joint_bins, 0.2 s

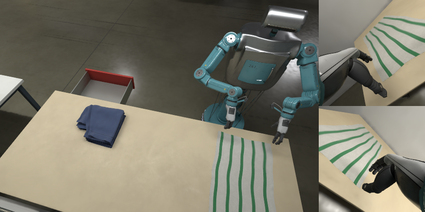R joints 51 30 -51 105 25 -86 51, 540 -150 937, 0 0 -100, 100 1 0, 44, tips 16 17 124, 21 76 126, 4 76 126. L joints 50 26 -48 102 22 -88 49, 548 140 938, 0 0 -100, -100 -1 0, 96, tips 15 13 123, 21 -101 126, 4 -106 125. Torso joints 338. Base. Camera 1261 -431 1951, -58 -15 -80, -26 97 1

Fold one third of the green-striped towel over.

127 127 127 125 127 131 128 118 128 128 128 128 128 128 128 128 128 127 127 128 125 127 131 127 245 128 122 129 128 135 129 128 134 128 128 128 128 128
